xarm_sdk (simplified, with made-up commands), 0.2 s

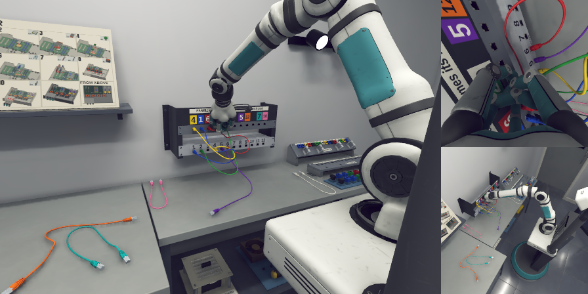R 735 26 1121, 56 -33 -76, 3 93 -38, 9, tips 0 -4 139, -14 4 115, 7 12 139, -9 17 142, 21 7 90. Base. Camera -145 447 1308, 87 -40 -27, -41 -91 2
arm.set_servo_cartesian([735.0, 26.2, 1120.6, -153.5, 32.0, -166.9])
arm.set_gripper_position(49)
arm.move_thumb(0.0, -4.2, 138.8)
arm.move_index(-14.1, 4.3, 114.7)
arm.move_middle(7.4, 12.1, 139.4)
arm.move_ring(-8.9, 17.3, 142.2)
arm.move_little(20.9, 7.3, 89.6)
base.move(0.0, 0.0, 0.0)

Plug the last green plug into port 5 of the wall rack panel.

arm.set_servo_cartesian([738.3, 29.6, 1122.4, -153.5, 32.0, -167.4])
arm.set_gripper_position(0)
arm.move_thumb(0.0, 7.0, 130.3)
arm.move_index(-18.7, 6.5, 107.2)
arm.move_middle(5.2, 3.7, 134.9)
arm.move_ring(-10.0, 6.3, 137.1)
arm.move_little(20.4, 6.1, 93.5)
base.move(0.1, 0.0, 0.0)
